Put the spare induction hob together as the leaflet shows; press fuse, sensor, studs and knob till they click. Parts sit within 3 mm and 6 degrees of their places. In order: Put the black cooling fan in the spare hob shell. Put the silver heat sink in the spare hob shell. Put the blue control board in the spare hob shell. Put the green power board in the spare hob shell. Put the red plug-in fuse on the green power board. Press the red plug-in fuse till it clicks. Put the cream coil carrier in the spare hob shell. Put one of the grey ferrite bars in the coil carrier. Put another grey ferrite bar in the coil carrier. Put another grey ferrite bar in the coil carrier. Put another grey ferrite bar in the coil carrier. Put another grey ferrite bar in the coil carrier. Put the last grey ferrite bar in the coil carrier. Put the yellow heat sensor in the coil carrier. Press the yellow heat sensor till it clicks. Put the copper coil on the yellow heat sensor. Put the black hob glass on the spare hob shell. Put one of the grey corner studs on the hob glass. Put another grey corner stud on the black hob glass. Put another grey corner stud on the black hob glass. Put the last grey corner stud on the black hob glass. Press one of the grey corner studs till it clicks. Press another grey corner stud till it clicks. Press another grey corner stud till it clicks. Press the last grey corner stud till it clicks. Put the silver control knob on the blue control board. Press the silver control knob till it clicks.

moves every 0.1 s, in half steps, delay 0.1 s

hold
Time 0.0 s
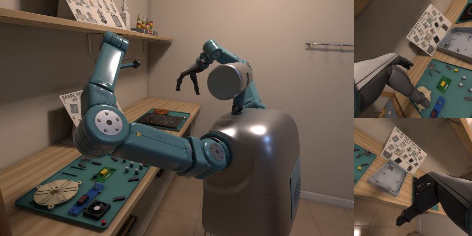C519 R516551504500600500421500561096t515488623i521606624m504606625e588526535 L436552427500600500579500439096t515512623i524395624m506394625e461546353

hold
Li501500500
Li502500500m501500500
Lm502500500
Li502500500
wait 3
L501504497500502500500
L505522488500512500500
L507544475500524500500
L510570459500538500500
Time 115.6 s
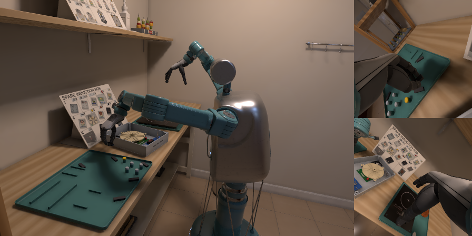C519 R502551567500600500404500528096t515488623i521606624m504606625e558526622 L429611482498600498556503583009t516468624i524443625m507444626e482555443

L559498603499540498500e497488537
L557504604501540497500e497490539
L557510602502540499500e497494543
L555516596502538499500e496500547
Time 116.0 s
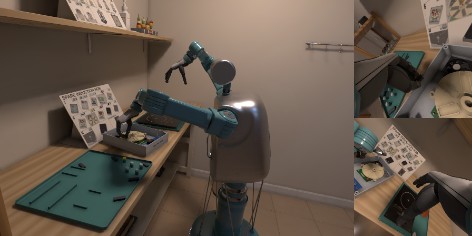C519 R502551567500600500404500528096t515488623i521606624m504606625e558526622 L442612504498600498578503563009t516468624i524443625m507444626e482553452

L542522575501530497500e495508539
L528526550500520500500e496512526
L515524527500512500500e497510516
L505518511e498506507
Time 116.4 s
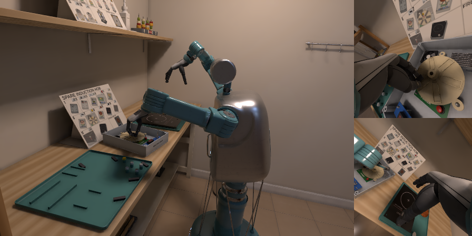C519 R502551567500600500404500528096t515488623i521606624m504606625e558526622 L449617516498600498587503549009t516468624i524443625m507444626e481555458

L501510502
hold
L500502500
hold
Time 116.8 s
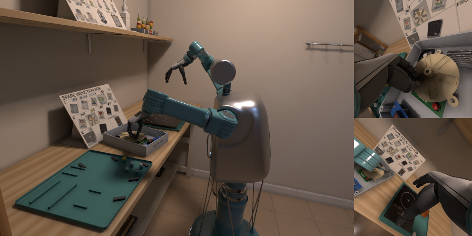C519 R502551567500600500404500528096t515488623i521606624m504606625e558526622 L449618517498600499588503548009t516468624i524443625m507444626e481555459

hold
hold
L503500501500502500500
L503502501
L501504502499502498500
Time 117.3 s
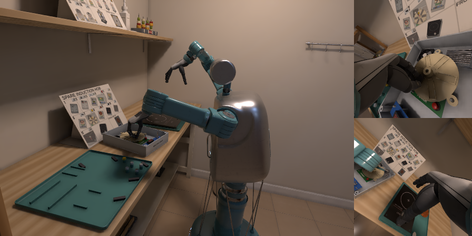C519 R502551567500600500404500528096t515488623i521606624m504606625e558526622 L449619517498600499588503548009t516468624i524443625m507444626e481555459

L500504500
L500504500
L500504500
L500504500
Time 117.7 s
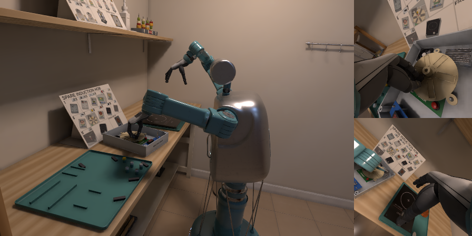C519 R502551567500600500404500528096t515488623i521606624m504606625e558526622 L449619517499600498588502547009t516468624i524443625m507444626e481556459

L500506500
L497504499
L497502497
hold
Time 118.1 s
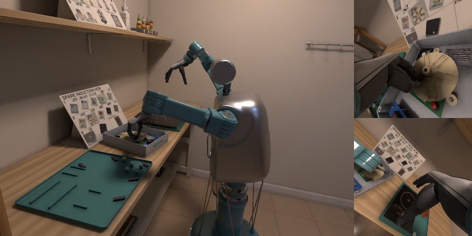C519 R502551567500600500404500528096t515488623i521606624m504606625e558526622 L449620517499600498588502547009t516468624i524443625m507444626e480556459

L500502500
hold
hold
hold
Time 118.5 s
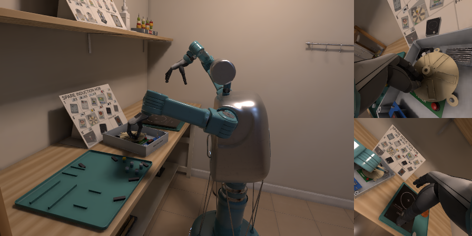C519 R502551567500600500404500528096t515488623i521606624m504606625e558526622 L449620517499600498588502547009t516468624i524443625m507444626e480556459

Lt501496500i499502500m500502499
Lt501500500i500500501m500501500
Lt500501500i500499500m500499500
Lt500501499i500498499m500498500
Lt500502499i500497499m500497499
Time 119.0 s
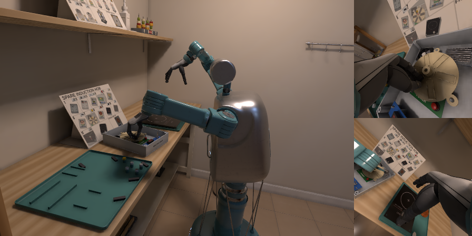C519 R502551567500600500404500528096t515488623i521606624m504606625e558526622 L449620517499600498588502547011t516469625i524443626m507444626e480556459

Lt500503500i500497500m500497500
Li500496500m500496500
Lt499500500i500496500m500495500
Lt499498500
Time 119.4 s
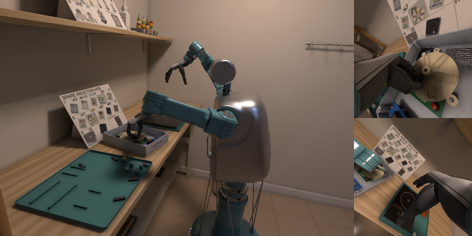C519 R502551567500600500404500528096t515488623i521606624m504606625e558526622 L449620517499600498588502547018t516472624i524439625m507440626e480556459

hold
hold
Lt500497500i500502500m500504500
Lt500495500i500505500m500506500
Lt500495500
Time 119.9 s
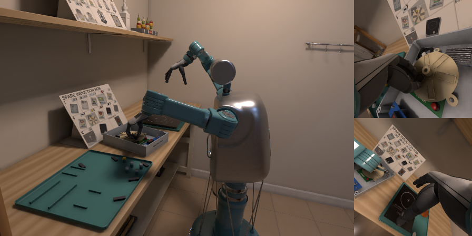C519 R502551567500600500404500528096t515488623i521606624m504606625e558526622 L449620517499600498588502547015t515468624i524438625m507439626e480556459

Lt500495500i500505500m500506500
Lt500501500i499505500m500506500
Lt500498499i499501500m499502499
Lt500496499
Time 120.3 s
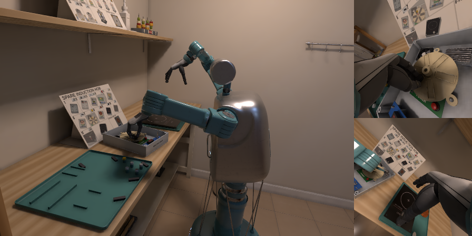C519 R502551567500600500404500528096t515488623i521606624m504606625e558526622 L449620517499600498588502547011t515468625i524442626m507444626e480556459

hold
hold
L501500497
hold
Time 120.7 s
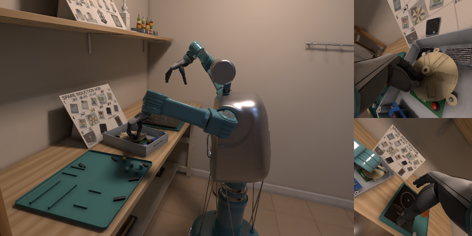C519 R502551567500600500404500528096t515488623i521606624m504606625e558526622 L449620517499600498588502547011t515467625i524441626m506442626e480556459

hold
hold
L500502500
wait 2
Lt500498499
Lt500499500m500501500
Lt500501500i500499500m500499500
Lt500501500i500498500m500498500
Lt500502500i500497500m500497500
Lt500503500i500497500m500497500
Lt500505500i500495500m500494500
Lt500503500i500497500
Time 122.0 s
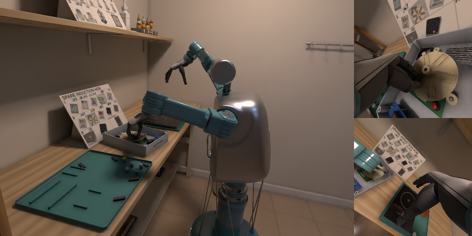C519 R502551567500600500404500528096t515488623i521606624m504606625e558526622 L449621516499600498588502547016t514469625i524438626m506439626e480557458

Lm500497500
Lt501500500
Lt501499500
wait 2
Lt500494500i500506500m500506500
hold
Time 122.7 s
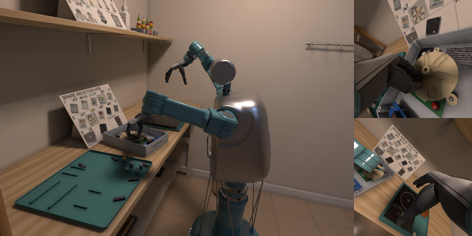C519 R502551567500600500404500528096t515488623i521606624m504606625e558526622 L449621516499600498588502547020t515470625i524436626m506436626e480557458

Lt500494500i500506500m500506500
Lt500494500i500506500m500506500
Lt500500499i500502499m500506499
Lt500497499i500503499m500502499
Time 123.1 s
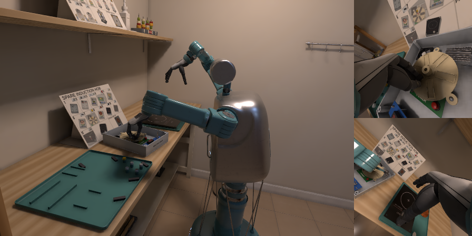C519 R502551567500600500404500528096t515488623i521606624m504606625e558526622 L449620516499600498588502547010t515467625i524442626m506442626e480556458

Lt500495498
hold
hold
hold
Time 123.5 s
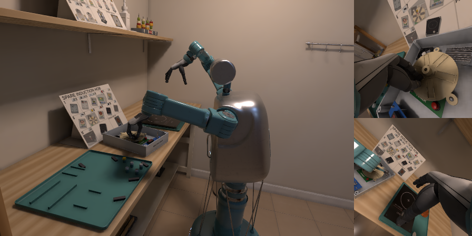C519 R502551567500600500404500528096t515488623i521606624m504606625e558526622 L449621516499600498588502547010t515467625i524442626m506442626e480557458

L501500497
L503500495
hold
hold
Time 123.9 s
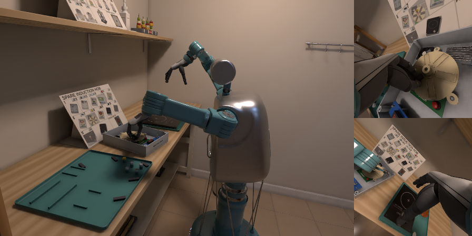C519 R502551567500600500404500528096t515488623i521606624m504606625e558526622 L449621516499600498588502547010t515467625i524441626m506442626e480557458

hold
Lt500498500i500501500m500501500
Lt500499500i500501500m500500501
Lt500501500i500499500m500499500
Lt500502500i500498500m500498500
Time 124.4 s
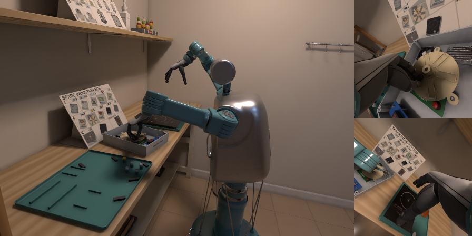C519 R502551567500600500404500528096t515488623i521606624m504606625e558526622 L449621516499600498588502547011t515467625i525441626m506442626e480556458

Lt500502499i500497499m500497499
Lt500503500i500497500m500496500
Lt500504500i500495500m500495500
Lt500502500m500496500
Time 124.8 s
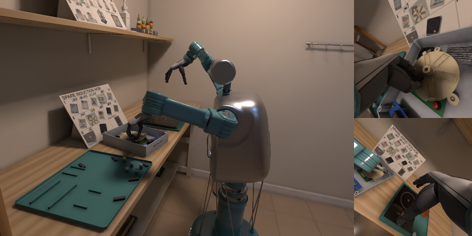C519 R502551567500600500404500528096t515488623i521606624m504606625e558526622 L449621516499600498588502547018t515470625i524437626m506437626e480556458

hold
hold
Li499500500
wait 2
L502482487501508502500t500499500i500501500m500501500
L505464469501518502500
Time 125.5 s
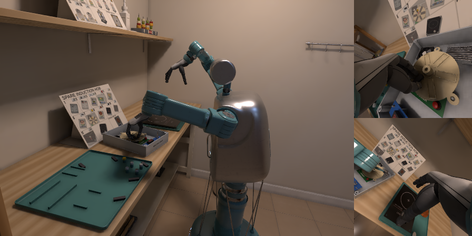C519 R502551567500600500404500528096t515488623i521606624m504606625e558526622 L449621516499600498588502547021t515471624i524435626m506435626e480556458

L509460441500536500500
Re500500500 L513468412499552498500e534484366
L515478399500560500500e550500344
L518486396500562500500e567522339
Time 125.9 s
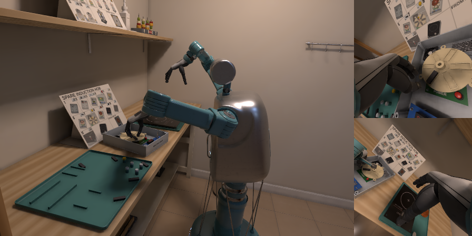C519 R502551567500600500404500528096t515488623i521606624m504606625e558526622 L451613501498600499598502518020t515470624i524436626m506436626e487553429

L518494396500562500500e584540346
L518496396499562498500
L516498395499564498500
L515500393499564498500
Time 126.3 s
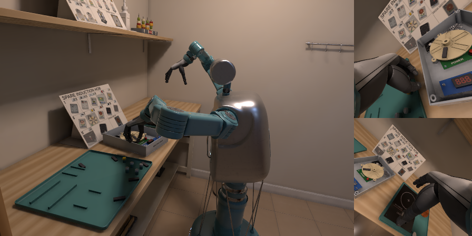C519 R502551567500600500404500528096t515488623i521606624m504606625e558526622 L455611479498600500596502472020t515470624i524436626m506436626e508564399

L515502393500562500500
L516504395500562500500
L516510395498564501500
L514514395498564501500
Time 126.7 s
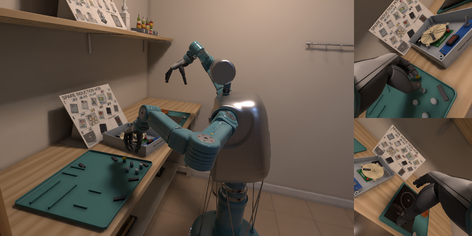C519 R502551567500600500404500528096t515488623i521606624m504606625e558526622 L458611459498600502577503436020t515470624i524436626m506436626e524574388

L515522399500564500500
L515530407500560500500
L512538431498544501500
L506538458497528499500
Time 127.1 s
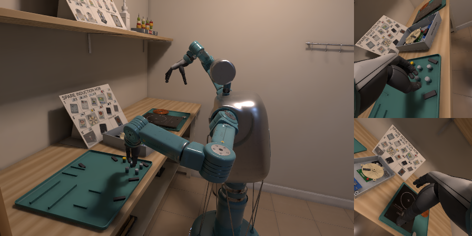C519 R502551567500600500404500528096t515488623i521606624m504606625e558526622 L461617435499600504537504407020t515470624i524436626m506436626e534580385

L502530480497514499500
L502520493
L501512497
hold
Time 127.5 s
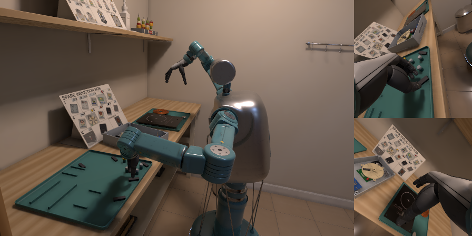C519 R502551567500600500404500528096t515488623i521606624m504606625e558526622 L462623431499600503529503404020t515470624i524436626m506436626e534580385

L498502501500502500500
hold
L500500500500500500500
hold
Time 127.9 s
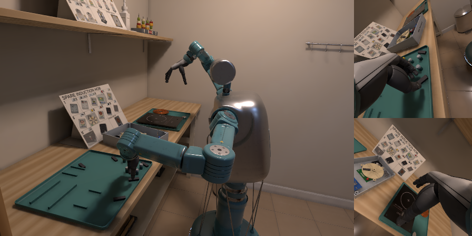C519 R502551567500600500404500528096t515488623i521606624m504606625e558526622 L462623431499600503528503404020t515470624i524436626m506436626e533580385

hold
hold
L501504502
L499508503500498500500
L499510503
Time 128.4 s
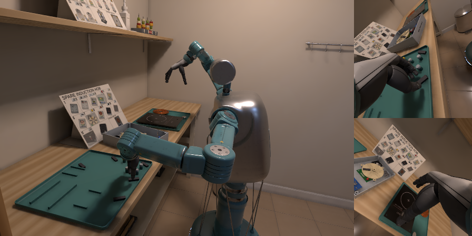C519 R502551567500600500404500528096t515488623i521606624m504606625e558526622 L462624432499600503528503404020t515470624i524436626m506436626e533580385

L501512502
L500516500
L500520500
L500516500
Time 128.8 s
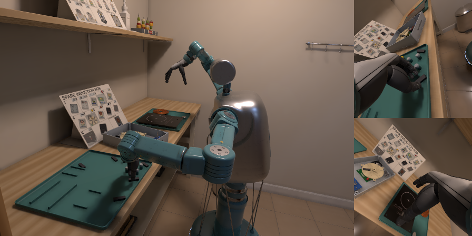C519 R502551567500600500404500528096t515488623i521606624m504606625e558526622 L462626432499600503529503404020t515470624i524436626m506436626e534580385

L500510500
L500504500
hold
hold
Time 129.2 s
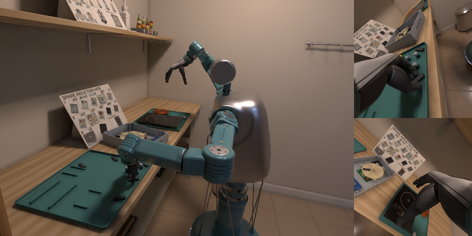C519 R502551567500600500404500528096t515488623i521606624m504606625e558526622 L462628432499600503529503404020t515470624i524436626m506436626e534580385

Lt500495500i500507500m500506500
hold
Li500507500m500506500
Lt500495499i500507499m500506499
Lt500499499i500502499m500506499
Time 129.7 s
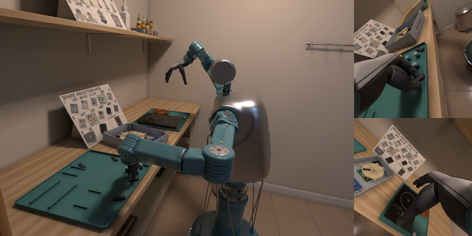C519 R502551567500600500404500528096t515488623i521606624m504606625e558526622 L462628432499600502529503404011t515468625i524442626m506442626e534580385

Lt500495499i499503499m500502499
Lt500492498i499504499m500502499
Li499504499
Lt500491498
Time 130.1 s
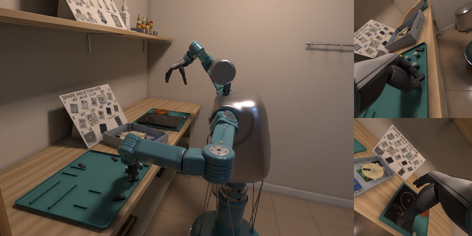C519 R502551567500600500404500528096t515488623i521606624m504606625e558526622 L462628432499600502529503404010t515468625i524444626m507443626e534580385

hold
hold
L499482504m500503498
L496458514
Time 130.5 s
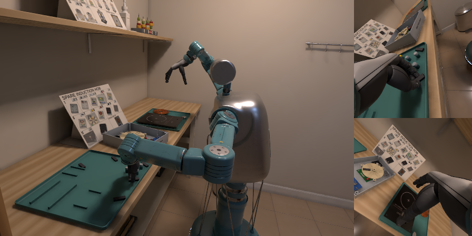C519 R502551567500600500404500528096t515488623i521606624m504606625e558526622 L462627432499600503529503404009t515467625i524443626m507443626e534580385

L486438542500504500500
L476432572500506500500
L468446598500508500500
Re501500502 L463464612500510500500e421450537
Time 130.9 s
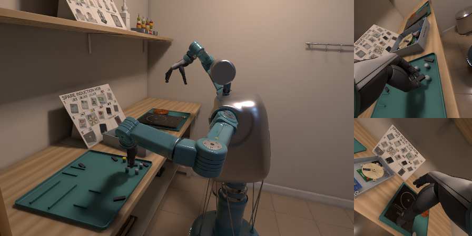C519 R502551567500600500404500528096t515488623i521606624m504606625e558526622 L458615443499600502526503404009t515467625i524443626m507443625e527576387

L463480618500510500500
L461486619501508502500
L461498619502508499500
L460500621502510499500t502492498e419466575
